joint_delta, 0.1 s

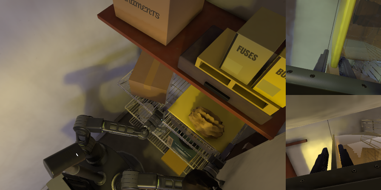R joints -70 21 -121 99 106 52 -17, 598 -485 1255, 100 0 0, 0 0 -100, 28. L joints -62 22 -11 97 -108 55 16, 599 -96 1255, 100 0 0, 0 0 -100, 28. Torso joints 450. Camera 137 -350 2322, 31 35 -88, 69 -72 -4

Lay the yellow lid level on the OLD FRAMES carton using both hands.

R515487535485496476497500 L509510497487495487502500
